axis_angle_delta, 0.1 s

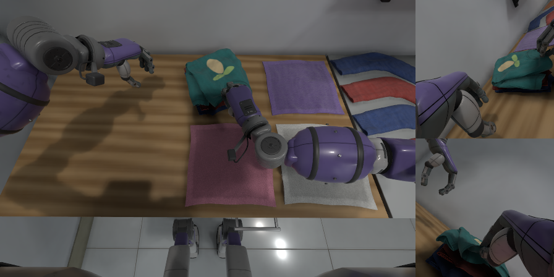R 479 -53 841, 67 25 -69, 65 24 72, 0, tips 14 45 121, 17 56 125, 3 55 124, -13 51 122. L 516 186 893, 15 -9 -99, -83 53 -17, 40, tips 15 -19 125, 21 -74 126, 4 -74 126, -13 -75 122. Base. Head 0 66. Camera 154 0 1263, 41 0 -91, 0 -100 0

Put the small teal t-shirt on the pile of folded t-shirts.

right position: 0.1 0.3 0.8; rotation: 0.00 0.00 -1.00 1.0; thumb: 0.5 2.1 -1.1; index: 0.2 -1.8 -0.8; middle: 0.1 -0.6 -0.3; ring: 0.0 0.1 0.0
left position: 0.0 0.0 -0.1; gripper: 4.0; thumb: 0.0 0.0 0.0; index: 0.0 0.0 0.0; middle: 0.0 0.0 0.0; ring: 0.0 0.1 0.0
